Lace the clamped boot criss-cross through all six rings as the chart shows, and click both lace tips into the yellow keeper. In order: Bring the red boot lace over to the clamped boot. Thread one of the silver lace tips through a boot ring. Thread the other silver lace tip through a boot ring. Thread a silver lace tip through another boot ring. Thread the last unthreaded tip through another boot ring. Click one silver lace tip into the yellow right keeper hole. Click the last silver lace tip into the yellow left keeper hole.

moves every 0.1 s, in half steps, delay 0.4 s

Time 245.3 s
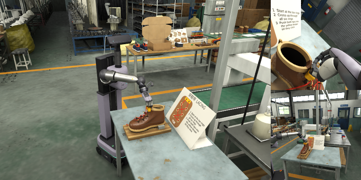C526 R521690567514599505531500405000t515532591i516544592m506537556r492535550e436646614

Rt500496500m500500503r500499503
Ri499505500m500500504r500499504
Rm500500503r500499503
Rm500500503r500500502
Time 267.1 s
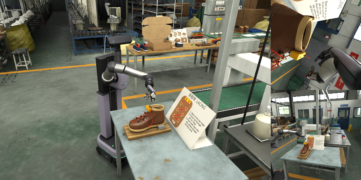C526 R515678575452563439579501438007t514525591i515553592m505536562r492534556e442633625

R537634555551482475500e493562454
R538638553551482475500
R540640553551482475500
R539640552549482474500
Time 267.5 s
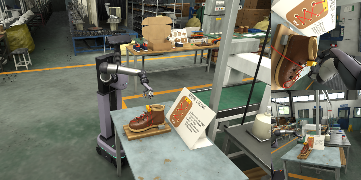C526 R517689589472586456586502448007t514525591i515553592m505536562r492534556e435638619

R535636547545482476500e510578464
R528628538539486479500e514578469
R519616526525490485500e515568476
R510600515
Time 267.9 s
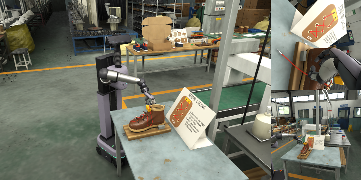C526 R524712598488597480591503458007t514525591i515553592m505536562r492534556e436648613

R504568509
R500536504
hold
hold
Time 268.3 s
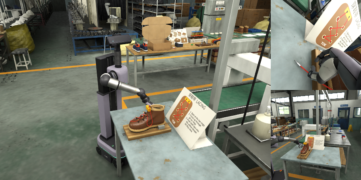C526 R529732604499600499594500465007t514525591i515553592m505536562r492534556e439659608

R501500503
hold
R501500503
R500510504
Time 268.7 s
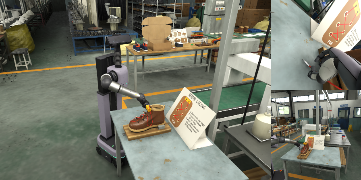C526 R529738605500600500594500466007t514525591i515553592m505536562r492534556e440661608

R499520506
R499526506
R500526504
R501518503
hold
